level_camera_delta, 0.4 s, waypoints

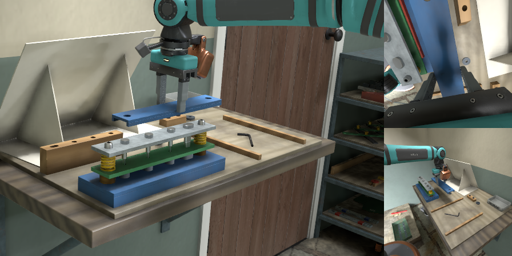R -25 357 1352, 0 100 1, -73 0 68, 56. Base. Camera 493, 2 29 96, 100 -7 0

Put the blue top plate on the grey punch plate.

R422476393499500500490 B500500500
